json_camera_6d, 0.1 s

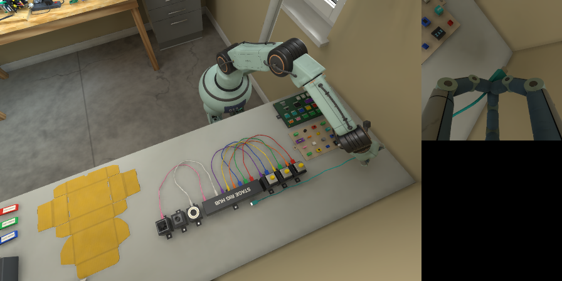R 641 52 825, 71 23 67, 46 57 -68, 1, tips 0 -9 133, 6 3 130, -7 6 133. Base. Camera 1019, -4 -44 -90
{"arm": {"position": [0.641, 0.052, 0.825], "rotation": [0.537, -0.787, -0.304, 0.458, 0.574, -0.679], "gripper": 0.001, "thumb": [0.000, -0.009, 0.133], "index": [0.006, 0.003, 0.130], "middle": [-0.007, 0.006, 0.133]}, "base": [0.000, 0.000, 0.000]}

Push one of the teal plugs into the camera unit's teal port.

{"arm": {"position": [0.613, 0.045, 0.781], "rotation": [0.547, -0.759, -0.352, 0.374, 0.598, -0.709], "gripper": 0.000, "thumb": [0.000, 0.003, 0.124], "index": [-0.006, -0.003, 0.120], "middle": [0.009, -0.005, 0.118]}, "base": [0.000, 0.000, 0.000]}
